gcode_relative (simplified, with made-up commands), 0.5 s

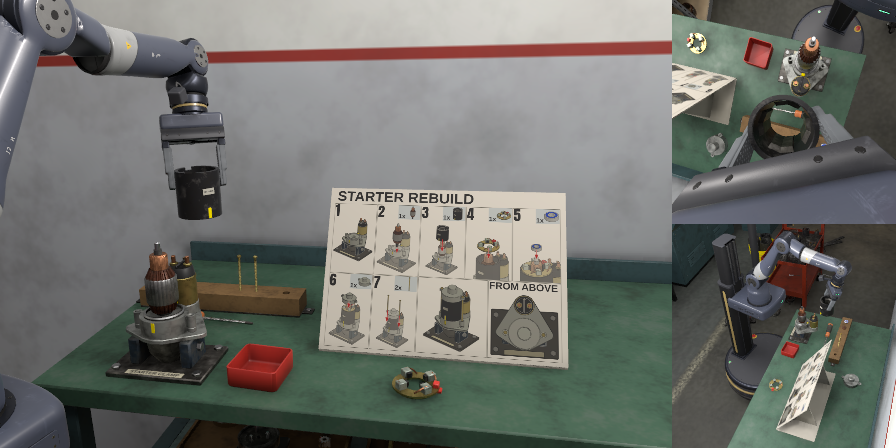R 556 -32 291, -24 -21 -95, -66 75 0, 80. Camera -300 -674 495, 88 38 -27, 39 -92 -2

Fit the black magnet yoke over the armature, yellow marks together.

G91 G1 X-53.9 Y-7.4 Z15.4 A0.1 B-0.2 C-21.0 S69.8
